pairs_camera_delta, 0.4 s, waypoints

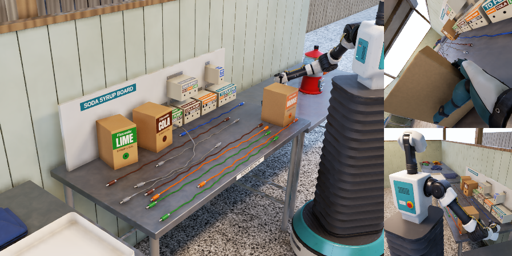R 496 -146 2478, 19 50 -85, -98 14 -14, 96, tips 16 -29 113, 21 122 113, 4 124 114, -12 121 112, -29 119 90. Base. Camera 1053, 1 -90 -44

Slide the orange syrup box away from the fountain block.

position x=+10 y=+2 z=-3 rotation rx=-0.2 ry=-1.4 rz=-1.1 thumb thumb_x=+0 thumb_y=+0 thumb_z=+0 index index_x=+0 index_y=-16 index_z=+7 middle middle_x=+0 middle_y=-20 middle_z=+5 ring ring_x=+0 ring_y=-6 ring_z=+3 little little_x=+0 little_y=+0 little_z=+0
